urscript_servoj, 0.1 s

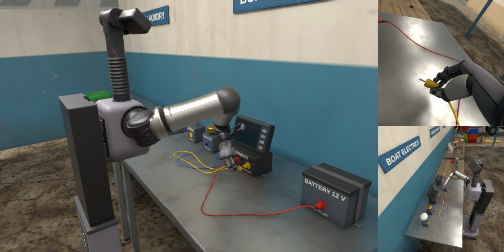R joints 112 30 48 104 100 95 36, 435 -189 913, 32 -26 -91, -79 -60 -10, 9, tips 13 28 105, 20 50 105, 5 49 105, -9 36 47. Torso joints 784. Base. Camera -237 -966 1433, 48 82 -31, 85 -52 -5
servoj([1.9537, 0.5211, 0.8359, 1.8166, 1.7474, 1.6537, 0.6251])
rq_move(228)
set_thumb([0.013, 0.028, 0.105])
set_index([0.020, 0.050, 0.105])
set_middle([0.005, 0.049, 0.105])
set_ring([-0.009, 0.036, 0.047])
set_torso([0.784])
set_base([0.000, 0.000, 0.0000])

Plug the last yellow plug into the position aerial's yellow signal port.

servoj([1.9513, 0.5117, 0.8394, 1.8115, 1.7522, 1.6573, 0.6286])
rq_move(255)
set_thumb([0.014, 0.044, 0.100])
set_index([0.018, 0.042, 0.102])
set_middle([0.005, 0.040, 0.101])
set_base([0.003, 0.018, 0.0494])
